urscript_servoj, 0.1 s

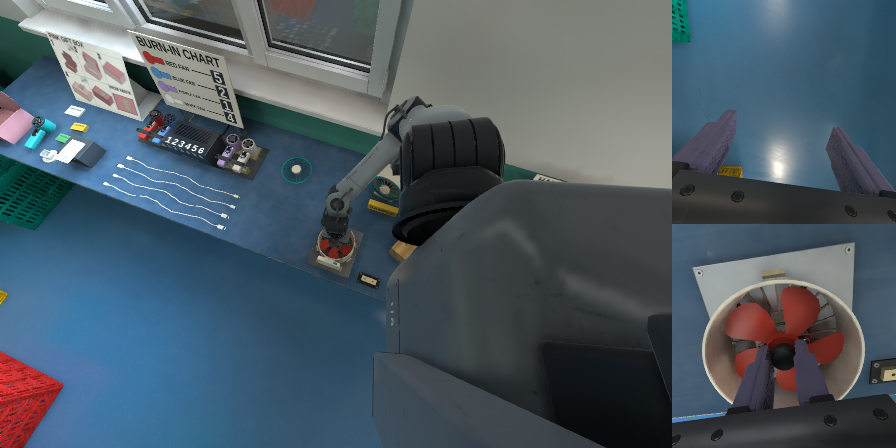R joints -14 55 -42 98 -35 -40 10, 183 -347 74, 0 0 -100, -97 24 1, 24. L joints -6 55 -22 107 -63 -41 -108, 327 359 198, 13 -2 -99, -44 -90 -4, 94. Torso joints 649. Base. Head -86 69. Camera 164 -56 1016, 3 -36 -93, -100 -7 0
servoj([-0.2421, 0.9633, -0.7350, 1.7028, -0.6037, -0.6966, 0.1702]) # right
rq_move(189) # right
servoj([-0.1034, 0.9635, -0.3850, 1.8596, -1.0943, -0.7219, -1.8799]) # left
rq_move(0) # left
set_torso([0.649])
set_base([0.000, 0.000, 0.0000])
set_head([-1.4992, 1.1998])

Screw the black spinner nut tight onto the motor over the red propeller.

servoj([-0.3220, 0.9059, -0.6026, 1.6998, -0.6309, -0.7367, 0.5579]) # right
rq_move(255) # right
set_base([0.000, 0.000, -0.0002])
